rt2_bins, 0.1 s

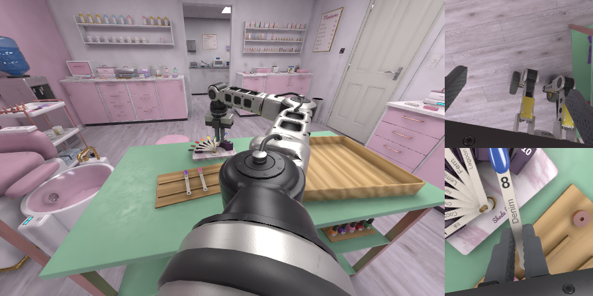R 220 -665 117, -1 -9 -100, -100 9 0, 11. L 440 260 354, 0 0 -100, 0 -100 0, 110. Base. Head -76 31. Camera 62 -87 432, 21 -83 -52, -97 -25 0

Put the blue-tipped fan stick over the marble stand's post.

0 134 115 126 129 128 115 255 128 128 128 128 128 128 0 128 128 128 128 128
